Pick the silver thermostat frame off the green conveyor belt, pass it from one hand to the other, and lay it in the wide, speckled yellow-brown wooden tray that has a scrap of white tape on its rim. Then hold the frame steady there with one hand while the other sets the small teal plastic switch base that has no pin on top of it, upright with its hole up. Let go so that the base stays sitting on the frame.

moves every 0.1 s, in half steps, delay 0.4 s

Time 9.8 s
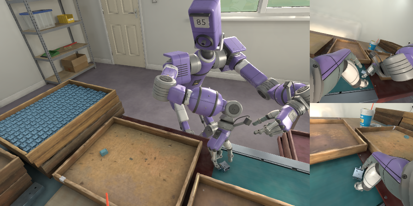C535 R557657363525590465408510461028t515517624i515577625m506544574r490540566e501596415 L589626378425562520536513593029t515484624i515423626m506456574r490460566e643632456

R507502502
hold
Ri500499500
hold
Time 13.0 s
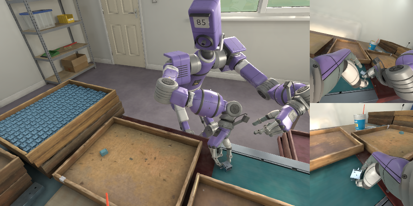C535 R558659364522583449405506468014t515527624i516568625m506544571r490540563e503599415 L589626378425562520536513593029t515484624i515423626m506456574r490460566e643632456

R500496500m500500497r500501497
R498478501
R499456502m500500497r500501498
R497434505500496500500
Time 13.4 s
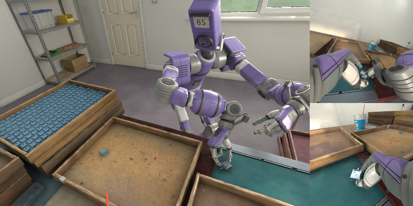C535 R558659364522583449405506468014t515527624i516568625m506544567r490541559e503599415 L589626378425562520536513593029t515484624i515423626m506456574r490460566e643632456

R493420504500490500500 L498500499
R487434500500480500500m500501499r500501500 L489500493
R482456497500470500500 L477500486
R480474496500466500500 L464500478499498498500
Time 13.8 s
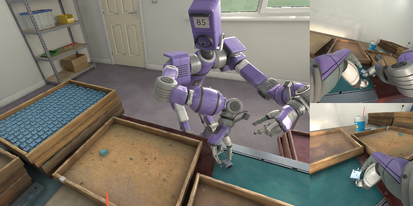C535 R558652365523583449406506467014t515527624i516568625m506544564r490542556e501595416 L589626378425562520536513593029t515484624i515423626m506456574r490460566e643632456

R480480496500466500500 L456500472499496498500
R482482495500464500500 L448500468502496499500
R482482495500464500500 L445500464502494499500
R480482496500466500500 L448500466500494500500
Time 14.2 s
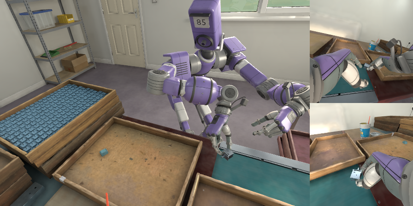C535 R555639365533583455414505449015t515527624i516568625m506545562r490543556e490589420 L585626375425563520535513593029t515484624i515423626m506456574r490460566e639630454

R482484495500468500500e452514527 L453500470500496500500e466474485
R484484495500470500500 L456500474500496500500e473468485
R486486496499474498500 L461500474500496500500e476468489
R489488497499476498500 L468500478500496500500e476472491
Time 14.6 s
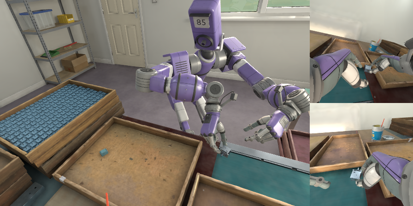C535 R551635364542583464429505430015t515527624i516568625m506545562r490543556e478590426 L574626368424563518532512594029t515484624i515423626m506456574r490460566e630626450

R489490497500480500500 L473500481e477472494
R493492496500486500500 L479500486500498500500
R495494497500490500500 L484500490500498500500
R498498499500494500500 L492500494
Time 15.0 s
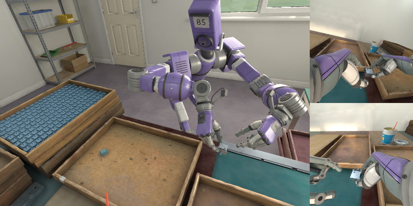C535 R548632364549583474446505416015t515527624i516568625m506545562r490543556e470592431 L565626362424563517530511595029t515484624i515423626m506456574r490460566e624619447

R500498500 L495500497
L499500498e502492499
hold
hold
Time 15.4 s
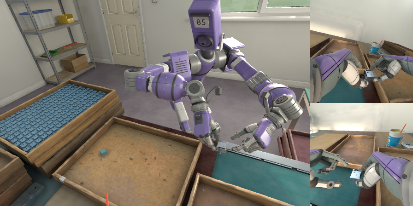C535 R547631363551583479455505411015t515527624i516568625m506545562r490543556e467593433 L561626359424563516529511595029t515484624i515423626m506456574r490460566e620615446

hold
L485510500
L471520502e494506500
L470522505e498508499
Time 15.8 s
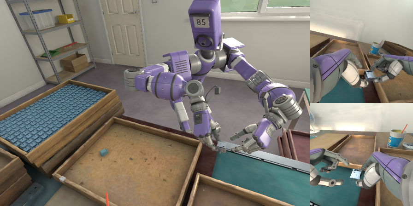C535 R547631363552583479455505411015t515527624i516568625m506545562r490543556e467592433 L561626359424563516529511595029t515484624i515423626m506456574r490460566e620614445

L480518504e500510500
L489512504e500508500
L496504501e500502500
Le499500498
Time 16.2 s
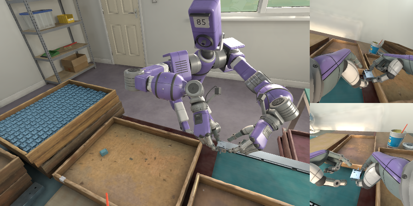C535 R547631363552583479455505411015t515527624i516568625m506545562r490543556e467592433 L557629359424563516529511595029t515484624i515423626m506456574r490460566e619615446

hold
Lt500496500i500504500
Lt500494500i500506500
Lt500494500i500506500
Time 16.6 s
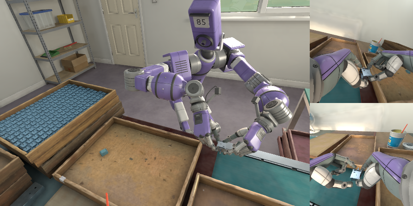C535 R547631363552583479455505411015t515527624i516568625m506545562r490543556e467592433 L555631360424563516529512595029t515484624i515423626m506456574r490460566e619616446

Lt500495500i500506500
Lt500496500i500506500
Lt500496500i500506500
Lt500497499i500505499
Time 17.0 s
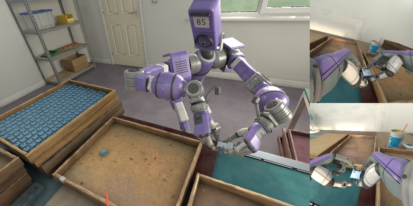C535 R547631363552583479455505411015t515527624i516568625m506545562r490543556e467592433 L555631360424563516529511595022t515479624i515428626m506456574r490460566e619616446

Lt501489497i502512496m500500498r500500498
Lt502481495i503519494m500500497r500500497
Lt502478494i503521493m500500497r500500497
Rt504521494 Li503521493m500500497r500500497
